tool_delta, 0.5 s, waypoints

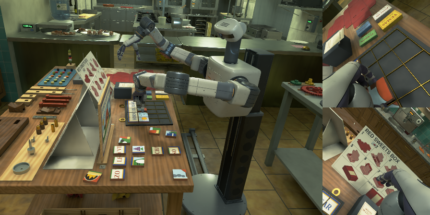R -168 388 1486, 0 100 0, -97 0 -23, 96, tips 15 -12 123, 21 106 124, 4 106 125, -13 107 122, -28 104 102. L -74 641 1328, 3 99 -15, 14 -15 -98, 32, tips 15 -14 124, 15 -78 125, 7 -45 63, -10 -43 56, -22 -42 51. Base. Camera 667, 3 43 90, 100 -6 0

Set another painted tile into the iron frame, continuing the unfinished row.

R500500500 L500500501500500500509t500507500i501493500m500501504r500502502l500502503 B500500500
